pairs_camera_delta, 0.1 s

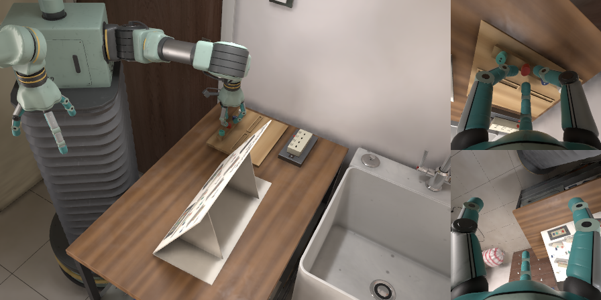R -441 -51 991, -6 71 70, 99 -5 13, 142, tips 0 -82 147, 71 41 147, -71 41 147. L 14 -113 1468, -6 72 69, -49 -63 61, 30, tips 0 23 147, 20 -12 146, -20 -11 147. Base. Camera 1853, 6 -72 -70

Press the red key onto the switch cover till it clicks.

R: position x=-1 y=+0 z=+0 rotation rx=-0.1 ry=+0.1 rz=-0.1 | L: position x=+0 y=+5 z=+4 grip=+1 thumb thumb_x=+0 thumb_y=+0 thumb_z=+0 index index_x=+0 index_y=+0 index_z=+0 middle middle_x=+0 middle_y=+0 middle_z=+0 | base forward=+0 left=+0 turn_left=+0.0
